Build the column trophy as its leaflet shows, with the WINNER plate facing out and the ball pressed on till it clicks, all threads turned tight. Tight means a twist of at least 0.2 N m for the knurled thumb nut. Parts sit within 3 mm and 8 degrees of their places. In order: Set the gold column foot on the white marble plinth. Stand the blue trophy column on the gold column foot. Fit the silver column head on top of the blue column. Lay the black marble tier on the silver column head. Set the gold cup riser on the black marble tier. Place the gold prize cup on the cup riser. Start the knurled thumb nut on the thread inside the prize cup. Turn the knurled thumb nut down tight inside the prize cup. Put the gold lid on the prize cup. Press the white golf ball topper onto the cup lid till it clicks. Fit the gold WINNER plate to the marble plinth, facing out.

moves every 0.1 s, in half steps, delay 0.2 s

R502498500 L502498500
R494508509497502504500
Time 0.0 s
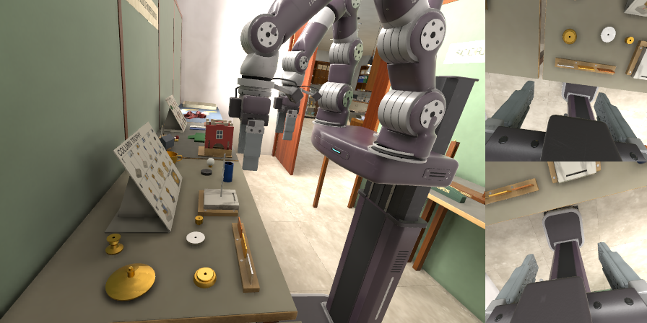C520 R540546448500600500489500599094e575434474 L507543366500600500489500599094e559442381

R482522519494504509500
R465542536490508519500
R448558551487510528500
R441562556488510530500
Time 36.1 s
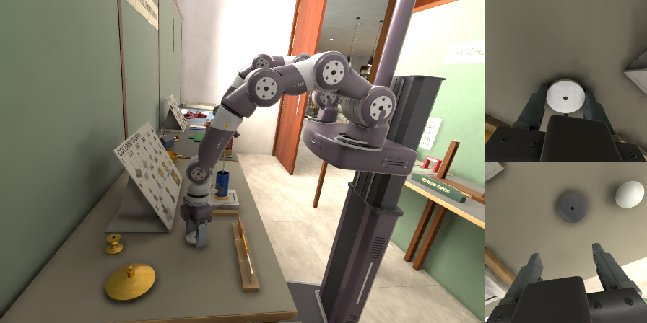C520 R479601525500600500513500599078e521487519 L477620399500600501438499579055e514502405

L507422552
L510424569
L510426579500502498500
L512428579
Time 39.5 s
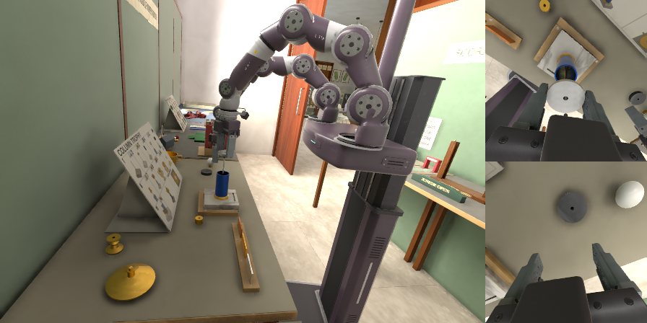C520 R479601525500600500513500599078e521487519 L490570457500600500440500580055e535463438

L502564498
L502568498
L502560498
L502542498
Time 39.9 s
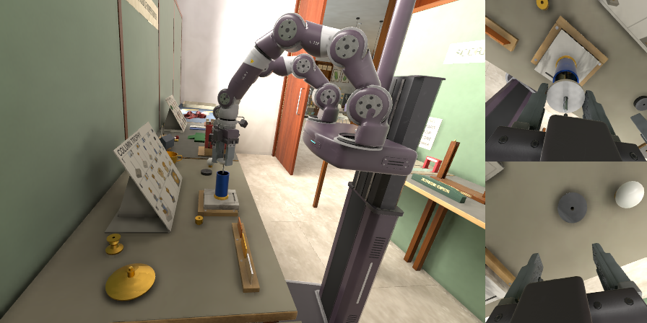C520 R479601525500600500513500599078e521487519 L490582457501600500440500580055e531471440

L502528498
L505518497
L502510498
L502502498
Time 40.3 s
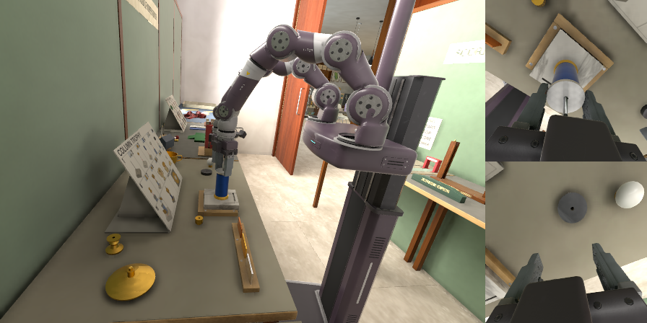C520 R479601525500600500513500599078e521487519 L490589457500600501440500580055e528476441

hold
hold
L502500498500500498521
hold
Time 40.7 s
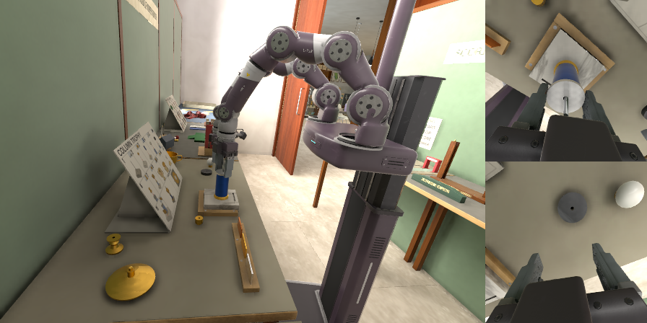C520 R479601525500600500513500599078e521487519 L490589457500600501440500580055e528476441

hold
hold
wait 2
R498504502500506500500 L502478498
R491510506500514500500 L500460498
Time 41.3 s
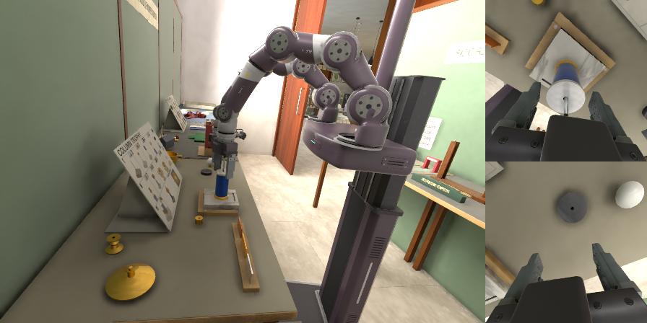C520 R479601525500600500513500599078e521487519 L490590457501600501440500580076e528476441

R484518511500524500500 L496456491
R477524514500530500500 L490466480
R475528516500534500500 L475482459
R473528515500536502500 L465496439
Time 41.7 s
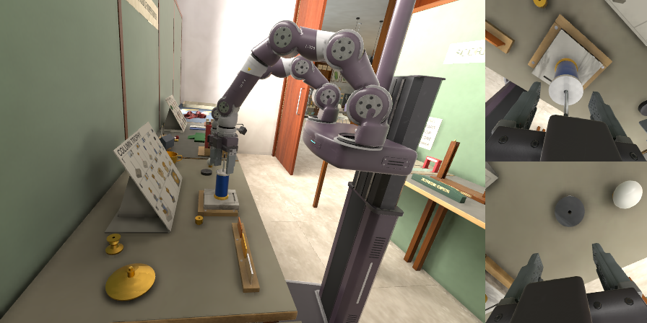C520 R477604526501600500526500597078e519493521 L490583456501600501440500580076e530471439

R475530516502536502500 L458508417
R475530516502536502500 L457514401
R477524514500532502500 L469520395
R482520511500526502500 L482524389
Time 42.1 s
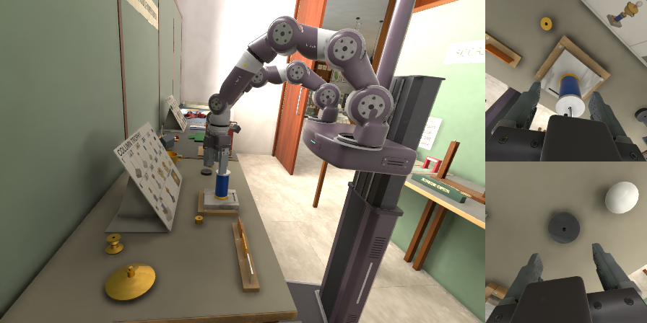C520 R470612530501600500552500585078e516502523 L481583439501600501440500580076e525473429

R488514508500518500500 L496528389
R493508505502512500500 L504532389498500502500
L508534390
R500498500500502502500 L508534390
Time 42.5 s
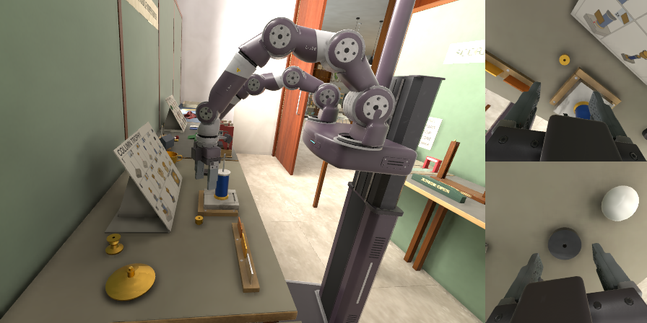C520 R467616532501600500564500577078e515508524 L479589417501600501441500580076e521477416

L510534390
L510532392
L508530400
L508526414
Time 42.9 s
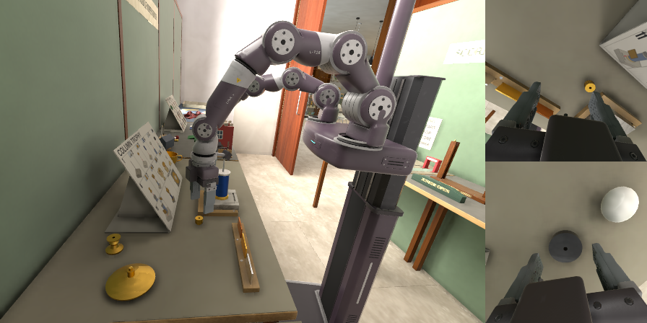C520 R466616532500600500565500576078e515508524 L480596394501600501441500580076e520483402

L505518438498502502500
L503510460
L503504482
hold
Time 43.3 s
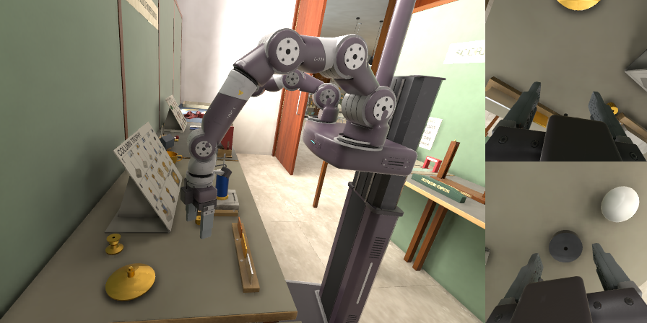C520 R466616532500600500565500576078e515508524 L481601380501600501441500581076e520487393

hold
hold
hold
R502518500
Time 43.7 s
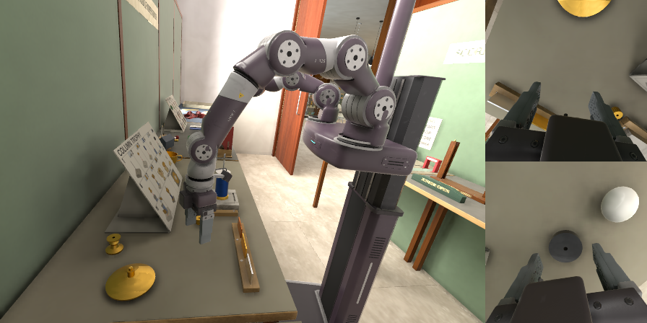C520 R466616532500600500565500576078e515508524 L481601380501600500441500581076e520487393

R500538500
R500542500
R500532500
R500516500
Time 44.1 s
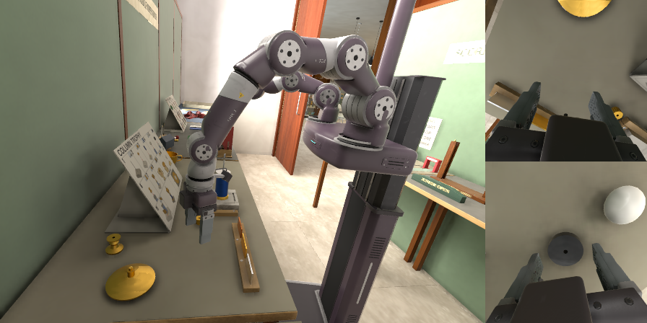C520 R466621532501600500565500576078e515515524 L481601380501600500441500581076e520487393

R502504500
hold
hold
hold
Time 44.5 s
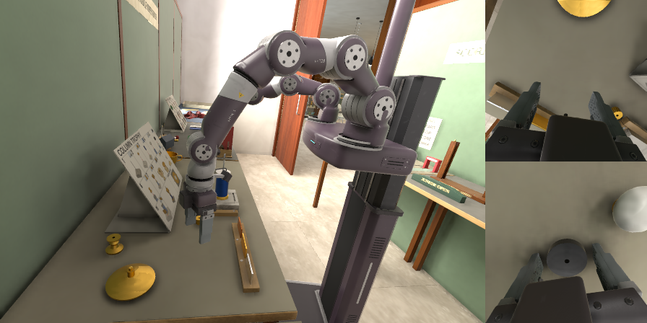C520 R466624532500600500565500576078e515517524 L481601380501600500441500581076e520487393

R502498500500500500460
R502498500500500500460
R502498500500500500460
R502498500500500500490
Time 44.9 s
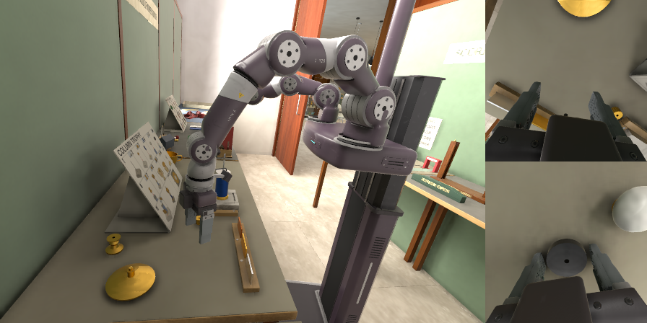C520 R466624532500600500565500576057e515517524 L481601380501600500441500581076e520487393

R502498500500500500490
R502498500500500500490
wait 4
R502478498
R505456495
R510436481500506500500
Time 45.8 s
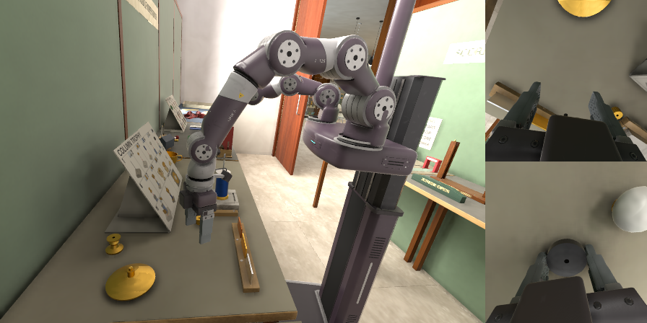C520 R466622532500600500565500576057e515516524 L481601380501600500441500581076e520487393

R514430466500512500500
R520428445500518500500
R528434428500522500500
R532436416498524498500
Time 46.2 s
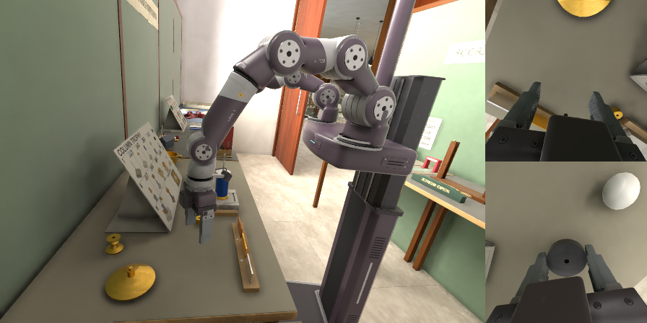C520 R469608524499600500572500569057e516500520 L481601380501600500441500581076e520487393

R533436412498524498500
R533436412498524498500
R535436413498526498500
R535434413498526500500
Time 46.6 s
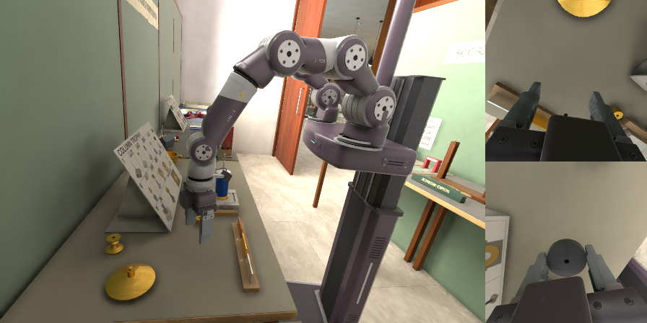C520 R475595506500600500583500556057e520486509 L481601380501600500441500581076e520488393

R535436413498524500500
R533436412498522498500
R533434411500522498500
R533436412500522500500
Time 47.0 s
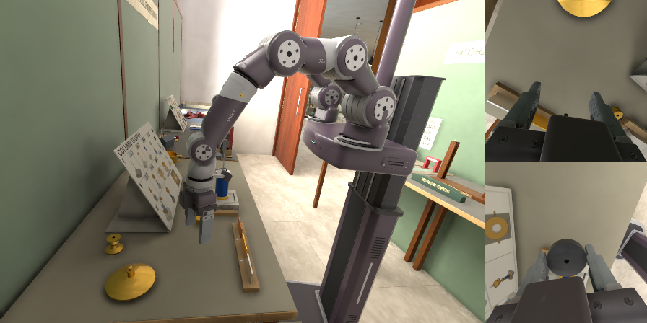C520 R481584491500600500590500543057e527473499 L481601380501600500441500581076e520488393

R532438414498522500500
R530442424498520498500
R526450436498518498500
R519464453498512500500
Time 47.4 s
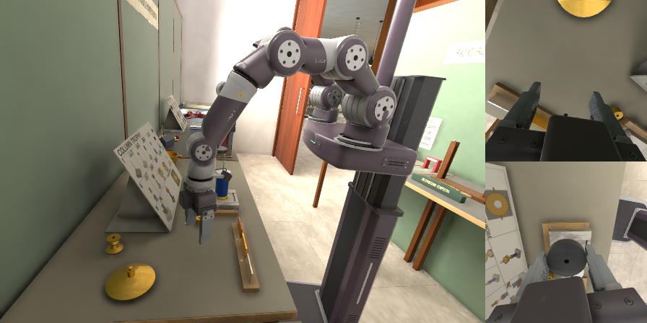C520 R487572474500600500596500528057e534465490 L481601380501600500441500581076e520488393

R512476470498508500500
R508486487
R505494497
hold
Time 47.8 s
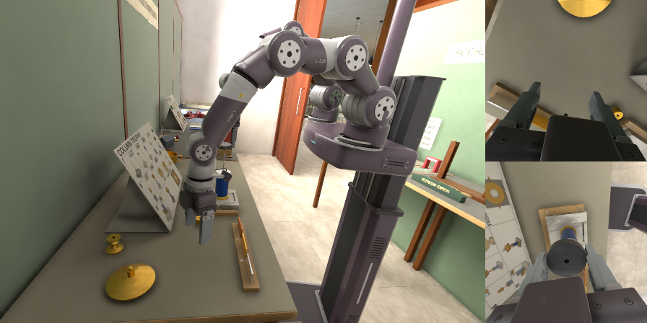C520 R490566466500600500598500522057e538462487 L481601380501600500441500581076e520488393

hold
hold
R505502485
R508506469
R509508463
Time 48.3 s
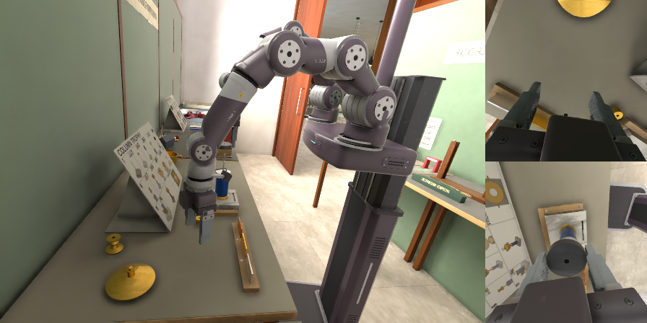C520 R490567465500600500598500522057e537462486 L481601380501600500441500581076e520488393

R511508465
R508510477
R504512491
R502512498
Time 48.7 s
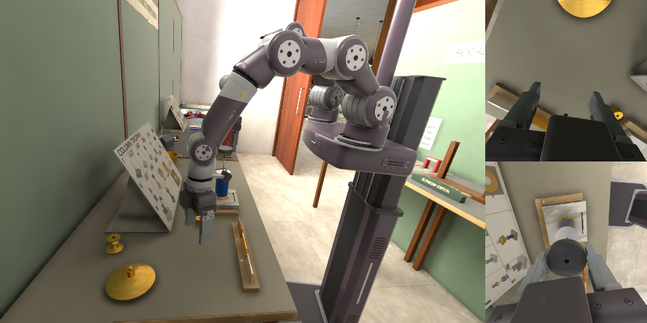C520 R491570458500600500598500522057e537464482 L481601380501600500441500581076e520488393

R502510502
hold
hold
R504498501
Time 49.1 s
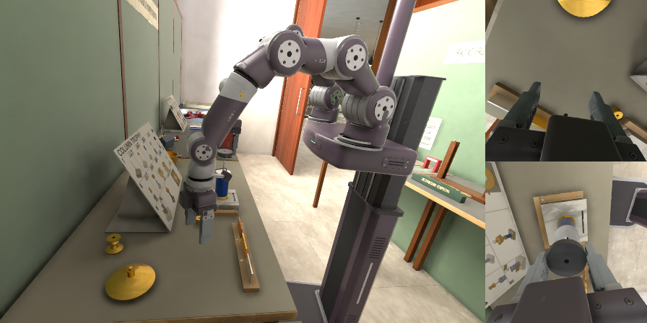C520 R491572458500600500598500522057e537466482 L481601380501600500441500581076e520488393

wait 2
R502498502
R502500502
R502516502
R502536502
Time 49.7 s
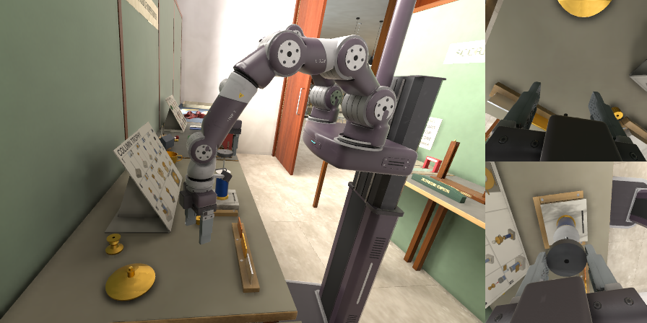C520 R491572458500600500598500522057e537466482 L481601380501600500441500581076e520488393

R502552502
R502558500
R502550500
R502534500
